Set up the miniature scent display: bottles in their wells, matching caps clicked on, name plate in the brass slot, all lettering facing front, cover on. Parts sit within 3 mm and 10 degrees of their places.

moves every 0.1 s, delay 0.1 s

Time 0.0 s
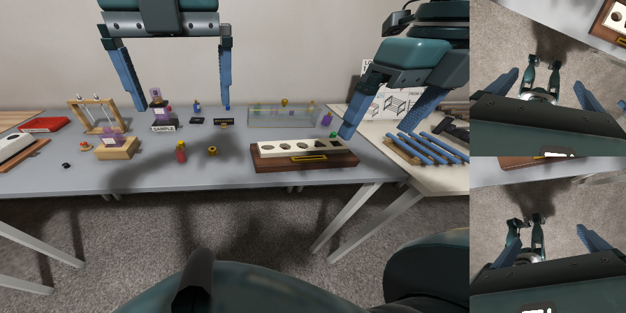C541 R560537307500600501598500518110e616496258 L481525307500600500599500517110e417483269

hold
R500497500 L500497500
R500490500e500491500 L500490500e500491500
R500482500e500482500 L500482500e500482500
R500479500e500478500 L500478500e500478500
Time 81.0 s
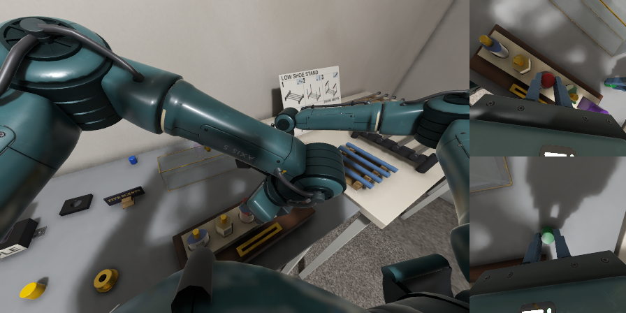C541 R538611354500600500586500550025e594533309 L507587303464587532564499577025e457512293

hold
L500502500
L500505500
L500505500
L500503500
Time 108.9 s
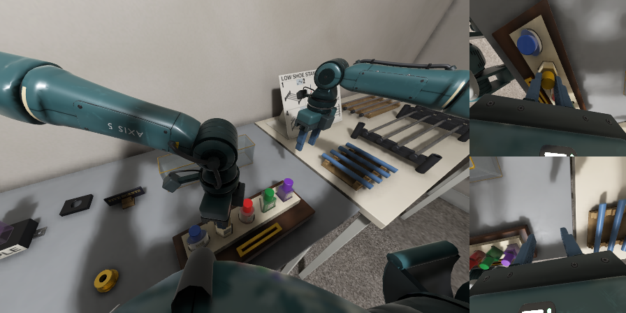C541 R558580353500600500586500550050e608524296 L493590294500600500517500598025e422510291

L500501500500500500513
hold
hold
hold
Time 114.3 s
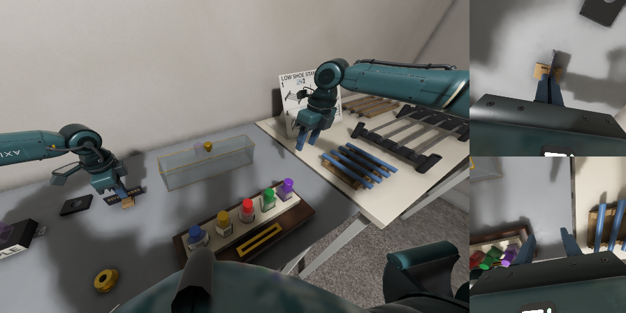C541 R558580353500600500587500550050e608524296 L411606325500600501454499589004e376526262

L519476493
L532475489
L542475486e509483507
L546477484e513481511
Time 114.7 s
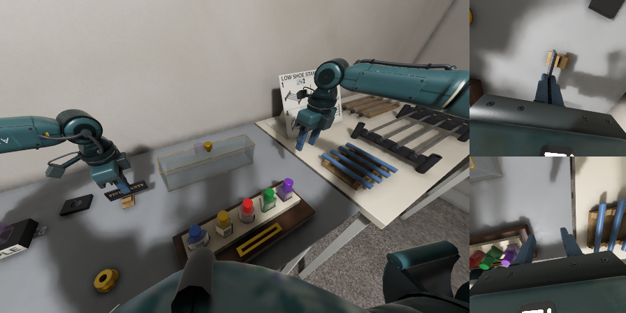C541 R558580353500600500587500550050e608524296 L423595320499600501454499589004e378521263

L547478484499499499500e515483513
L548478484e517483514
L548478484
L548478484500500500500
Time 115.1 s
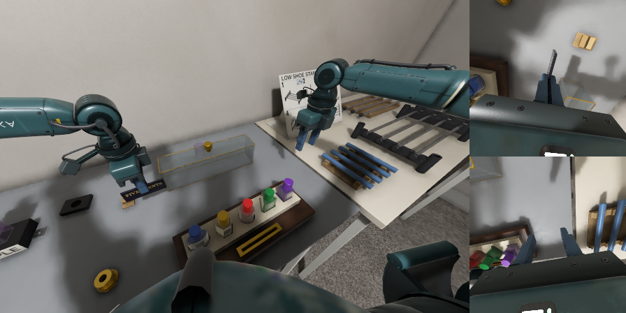C541 R558580353500600500586500550050e608524296 L443586313500600500453500588004e385513268

L548479484500499500500
L548480484
L549482484
L550486484e535482517
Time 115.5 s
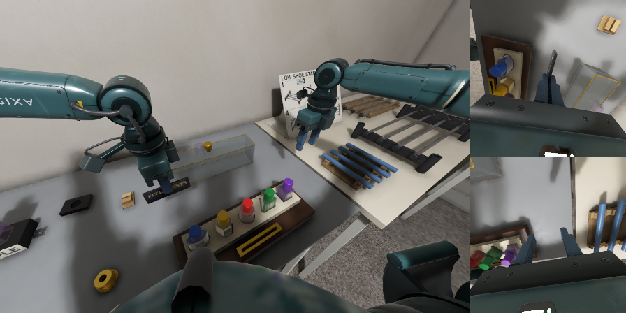C541 R558580353500600500587500550050e608524296 L464577306500600500453500588004e397506276

L551490483500499500500
L551494483
L552498483
L552500483
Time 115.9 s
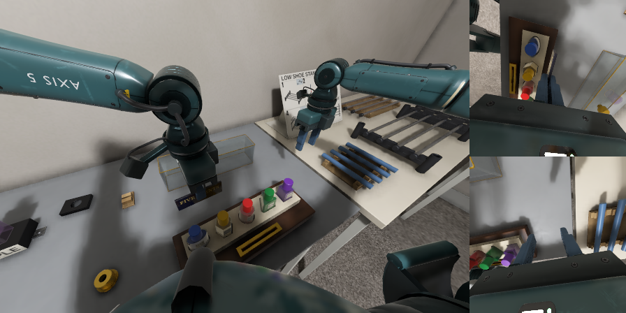C541 R558579353500600500587500550050e608524296 L486574299499600500452500588004e415500283

L552500483500499499500
L552503483e549494509
L549509484
L540523487
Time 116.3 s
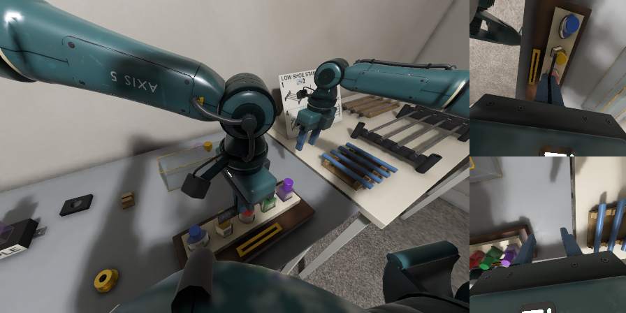C541 R558580353500600500586500550050e608524296 L508576291500600500451500587004e436498288

L528536491500499500500
R500500500 L514540496
L505537499
L500527500
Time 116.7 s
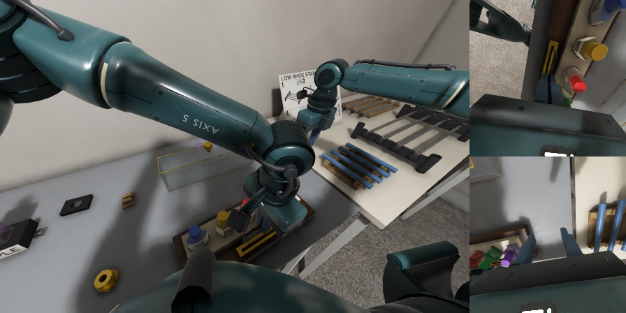C541 R558580353500600500587500550050e608524296 L516592288499600500450500587004e447505291

L499517500
L499509500
L500505500
hold
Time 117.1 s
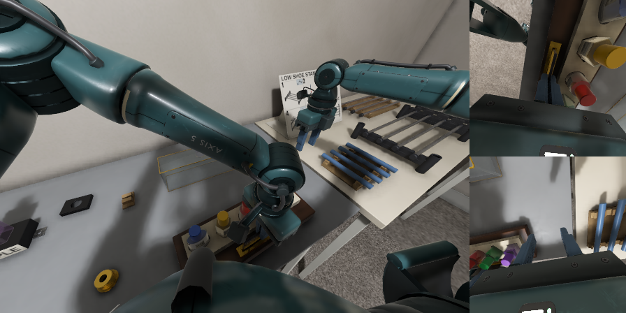C541 R558580353500600500586500550050e608524296 L516597288500600500450500587004e449507292

hold
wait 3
L500504500500501500500
L500509500500502500500
L500511500
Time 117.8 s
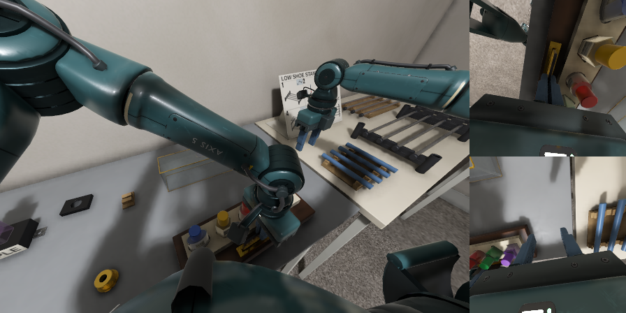C541 R558580353500600500587500550050e608524296 L516599288500600500452500587004e449508293

L500510500
L500508500
L500506500
hold
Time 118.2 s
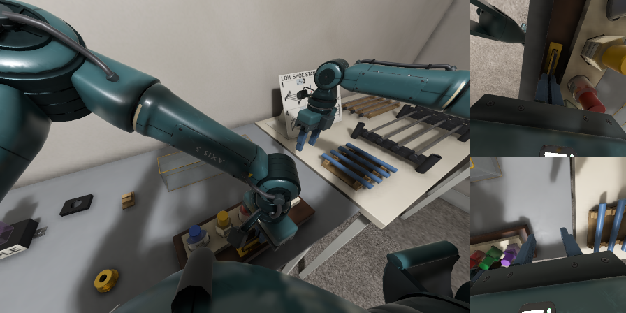C541 R558580353500600500587500550050e608524296 L516602288500600500452500588004e450509294

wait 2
L500502500500500500510
hold
L500502500
hold
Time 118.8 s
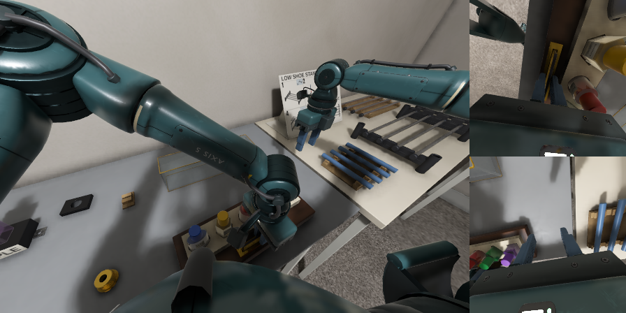C541 R558580353500600500586500550050e608524296 L516603288500600500452500588014e450510293

L500496500
L500489500
L500481500
L500475500500499500500
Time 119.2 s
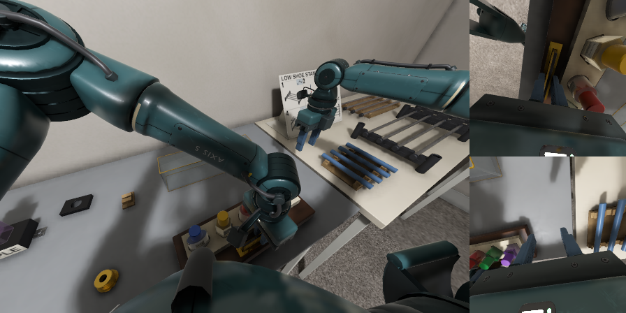C541 R558580353500600500587500550050e608524296 L516600288500600500452500588014e449508293

L498469502500494500500
L497464505500488500500e489480490
L493464513500483500540e486480489
L488470522500481500540
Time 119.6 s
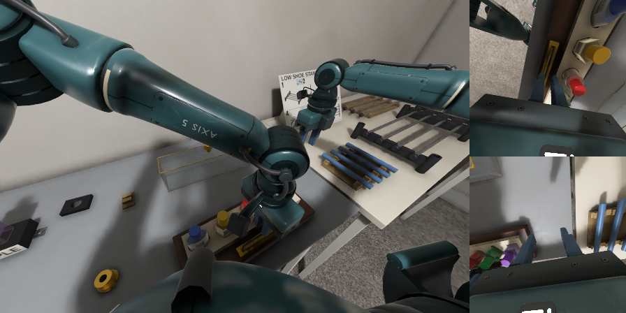C541 R558580353500600500586500550050e608524296 L515586290500600500442500581014e444500289

L483480530499480500540
L480490535499480500532
L480495537500481500500
L480496537500481500500
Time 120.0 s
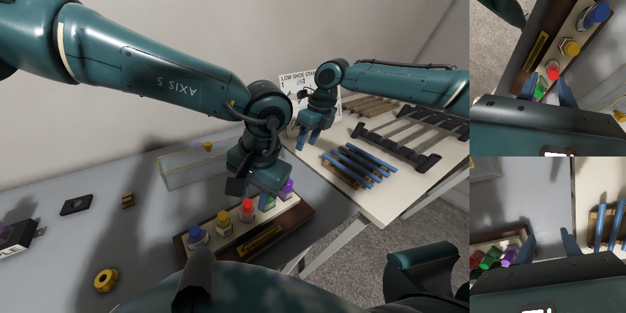C541 R558580353500600500587500550050e608524296 L509578301500600499423500564043e438499288

L480497536500481500500
L480497537500481500500
L480497537501480500500
L479497537501480501500
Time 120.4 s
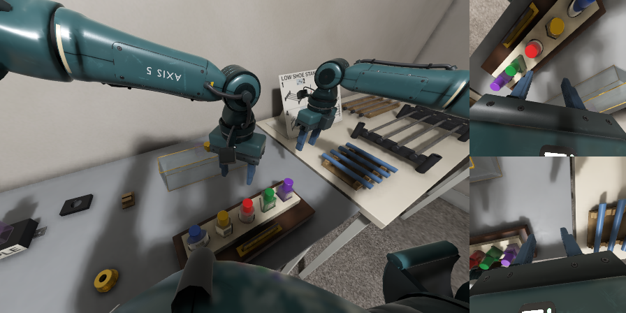C541 R558580353500600500586500550050e608524296 L499577319501600499407501536057e432501289

L480497536500481501500
L480497537500481500500
L480497537500481500500
L480496537500481500500
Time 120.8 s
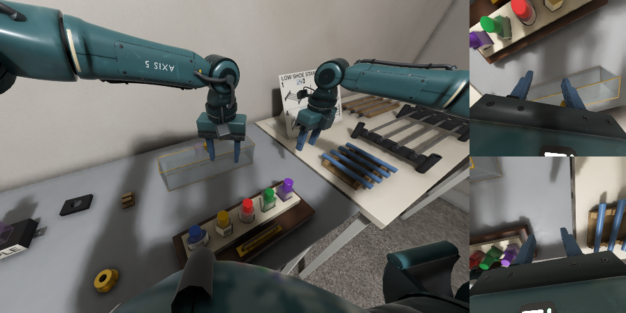C541 R558580353500600500587500550050e608524296 L490575335500600500400500508057e432504291

L480497536500481500500
L480498536501481500500
L480501536501482500500
L481504534500484500500
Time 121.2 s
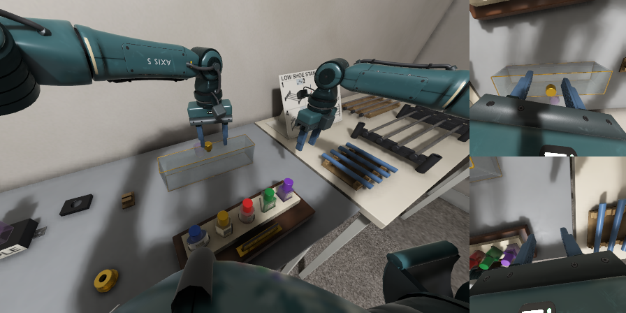C541 R558580353500600500587500550050e608524296 L482574351500600500402500479057e434510294

L486508526500489500500
L492511515501494501500
L497510506
L500506502
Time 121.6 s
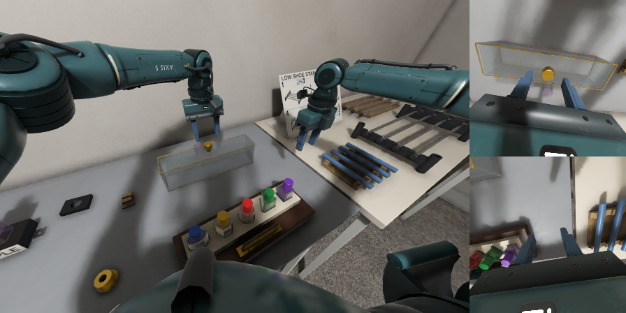C541 R558580353500600500587500550050e608524296 L477578360500600500406500465057e437515296

L500503501
L500502500
hold
hold
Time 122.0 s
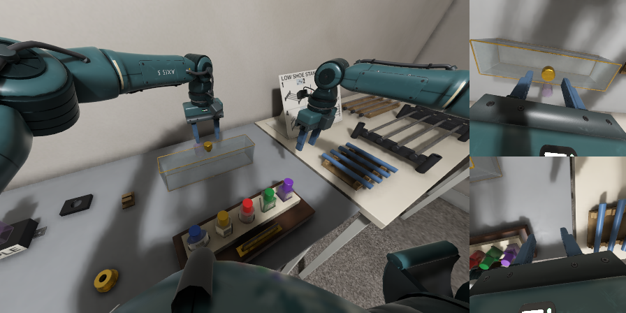C541 R558580353500600500586500550050e608524296 L477579360500600500406500466057e437516296

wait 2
L499505501500500500487
L498511501e501502501
L498514501
L500514500
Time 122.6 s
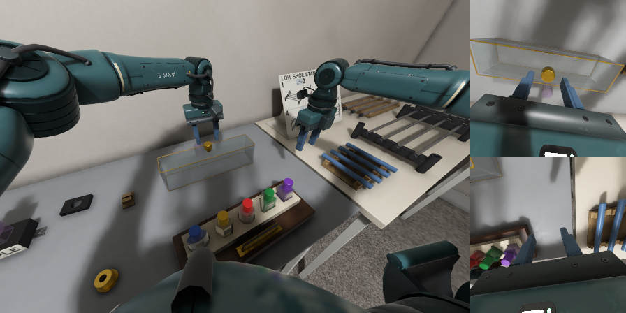C541 R558580353500600500586500550050e608524296 L476582361500600500406500466044e437517297

L500513500
L500511500
L500508501
L500506500
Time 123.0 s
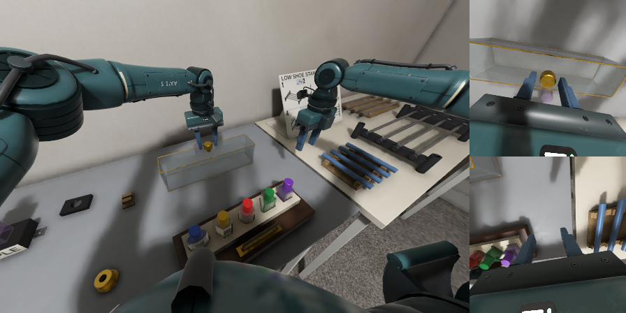C541 R558580353500600500586500550050e608524296 L476587361500600500406500466044e437519297

hold
hold
hold
L500499500500500500460
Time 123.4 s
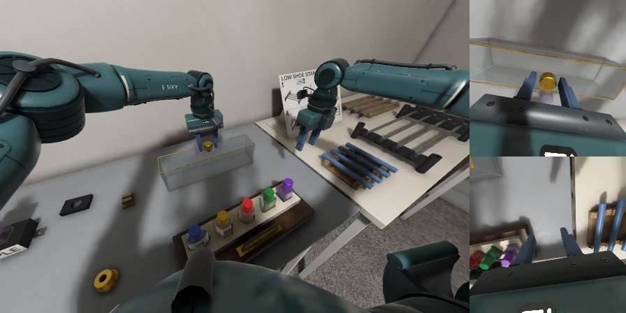C541 R558580353500600500587500550050e608524296 L476588361500600500406500466044e437519297

L500500500500500500460
L500500500500500500460
hold
hold
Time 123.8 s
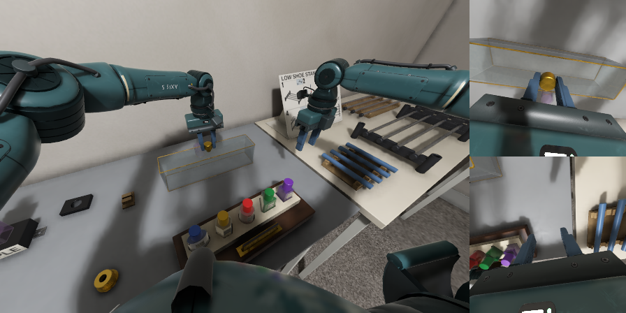C541 R558580353500600500587500550050e608524296 L476588361500600500406500466029e437519297

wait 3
L500493500
L500486500
L500479501
L500476500
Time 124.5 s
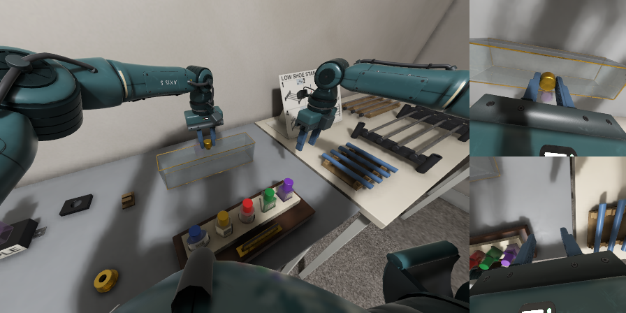C541 R558580353500600500587500550050e608524296 L476584361500600500406500466029e437517297

L501471499
L502466496
L506459489500499499500
L510454482500498499500
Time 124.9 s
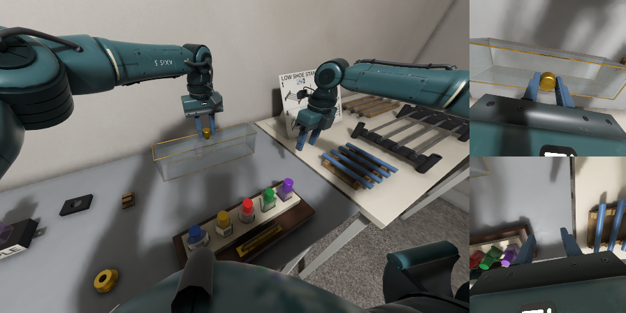C541 R558580353500600500587500550050e608524296 L477570359500600500406500465029e437510294

L515458473500498500500
L519466466
L523476459499498500500e495470482
L525486455499498500500e496473482
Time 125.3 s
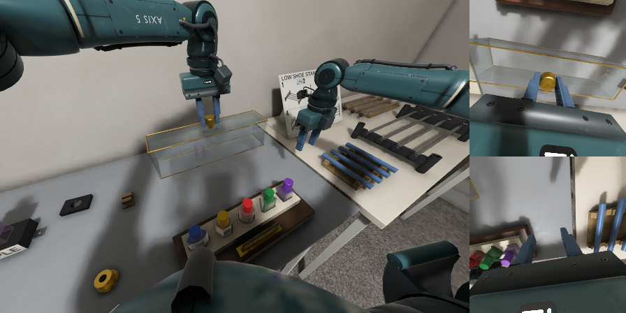C541 R558580353500600500586500550050e608524296 L485555345500600500407500462029e435498287

L525493454500498500500e497478483
L526496453500498500500e499481484
L526497454e503482485
L526497454499499500500
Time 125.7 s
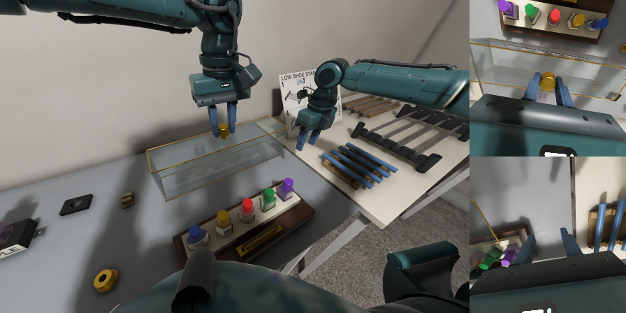C541 R558579353500600500587500550050e608524296 L496553325500600501409500460029e435489280

L526499453499498500500
L525503455500498500500
L521516462
L516529471500499500500
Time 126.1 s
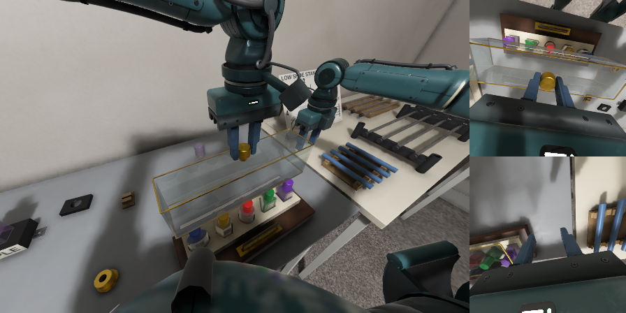C541 R558579353500600500587500550050e608524296 L506556306500600501410500457029e439483275

L509534485
L503532496
L500524500
L500515500
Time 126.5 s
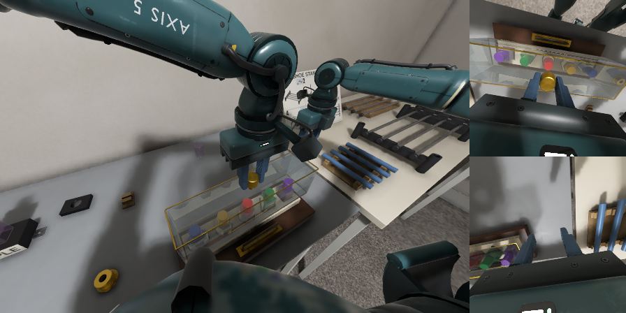C541 R558580353500600500586500550050e608524296 L508569302500600500410500457029e442486278

L500507500
L500504500
hold
hold
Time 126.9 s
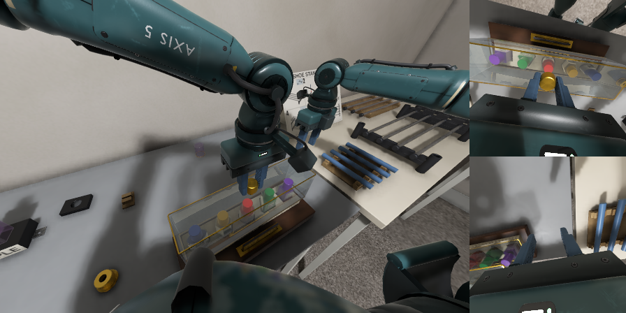C541 R558580353500600500586500550050e608524296 L508571302500600500410500457029e442486279

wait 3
L499503501500501500500
L498508501
L498510500
L499510500
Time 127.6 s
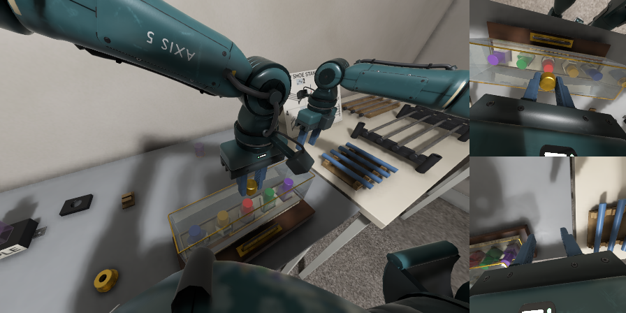C541 R558580353500600500587500550050e608524296 L508573302500600500409500458029e442487279

L500510500
L500510500
L500508500
L500506500
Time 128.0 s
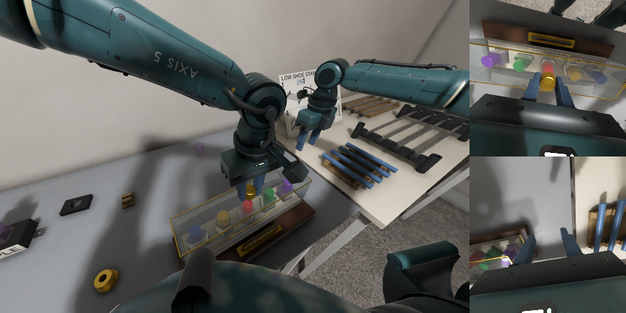C541 R558580353500600500587500550050e608524296 L508578302500600500409500458029e443489281

hold
hold
hold
L500500500500500500513
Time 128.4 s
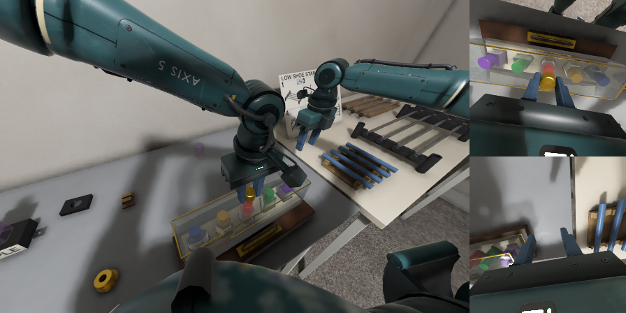C541 R558580353500600500587500550050e608524296 L508579302500600500409500458029e444489281

hold
hold
hold
L500497499
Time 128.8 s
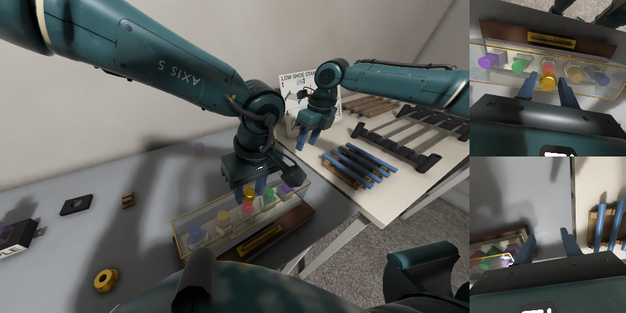C541 R558580353500600500586500550050e608524296 L508579302500600500409500458042e444489281

L500490499
L499482499
L497478499
L487478496500500500528
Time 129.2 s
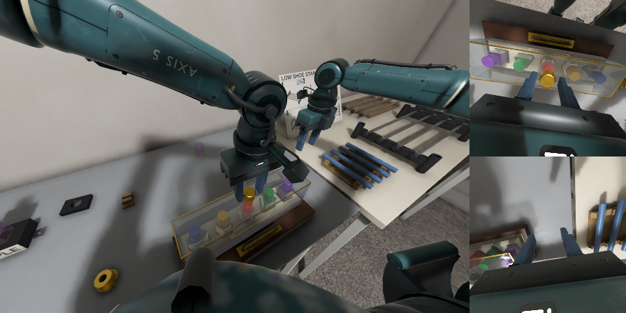C541 R558580353500600500586500550050e608524296 L507574302500600500409500458042e442487279

L472479490
L459483484e461485479
L452487481
L450490481
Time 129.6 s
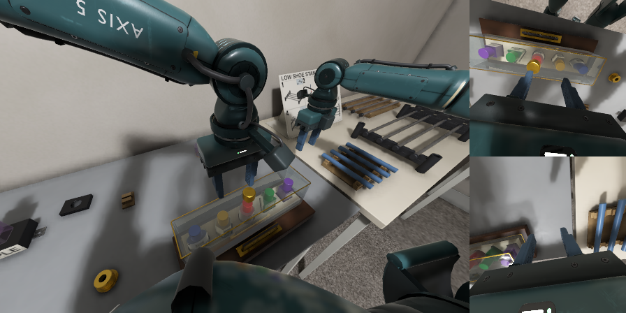C541 R558580353500600500586500550050e608524296 L494566297500600500410501457066e426481271

L450491481
L452492483
L459494485
L470495488
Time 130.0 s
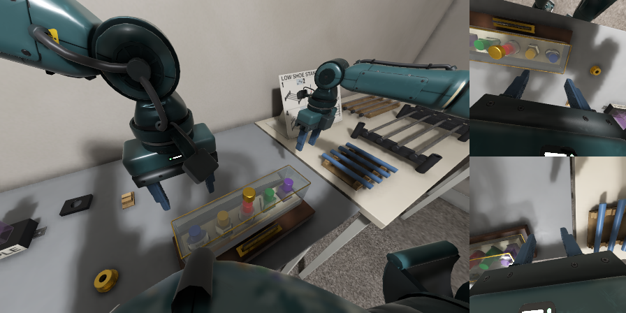C541 R558580353500600500586500550050e608524296 L476562291501600501410501457070e410481262

L481497493
L488498496
L493499498
hold
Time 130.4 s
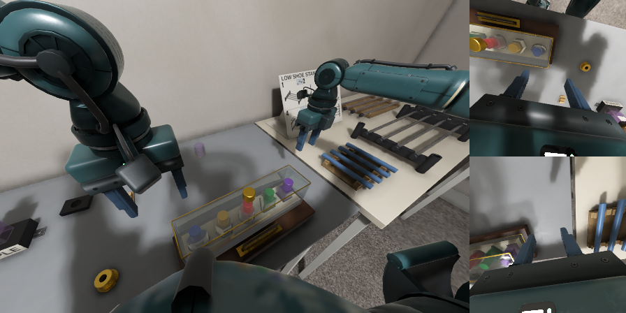C541 R558580353500600500587500550050e608524296 L466561287500600500410500457070e400483256

L499500500
hold
hold
hold
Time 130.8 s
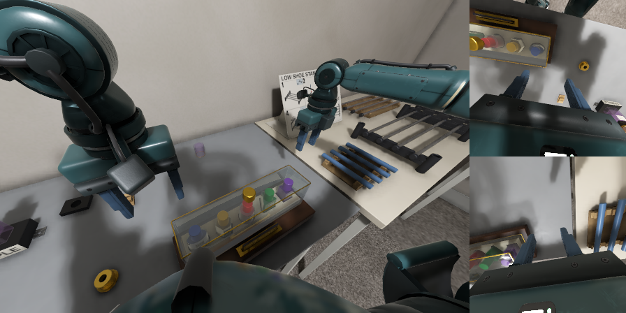C541 R558580353500600500587500550050e608524296 L465561287500600500410500457070e400483256

hold
hold
hold
hold
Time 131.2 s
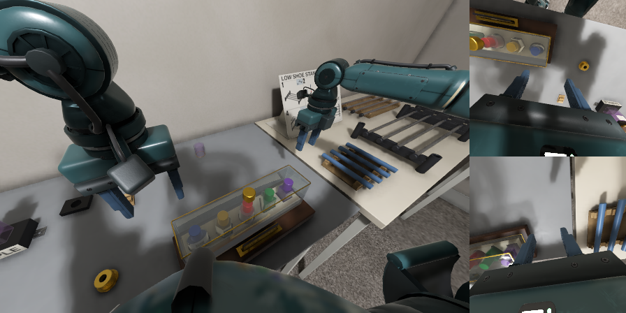C541 R558580353500600500586500550050e608524296 L465561287500600500410500457070e400483256

done
